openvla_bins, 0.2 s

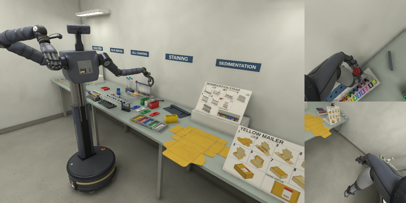R -596 -219 1030, -2 93 36, 72 26 -64, 96, tips 15 -12 123, 21 106 124, 4 106 125, -13 107 122, -28 104 102. L -20 -220 2181, -2 93 36, -79 20 -57, 28, tips 17 -25 124, 24 -68 125, 5 -68 125, -10 -41 59, -22 -41 53. Base. Camera 777, 2 -93 -36

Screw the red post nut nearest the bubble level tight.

128 128 128 128 128 128 255 128 128 128 128 128 128 128 128 128 128 128 128 128 128 128 128 128 127 129 64 103 77 127 129 128 128 128 128 128 128 128 128 128 128 128 128 130 128 128 128
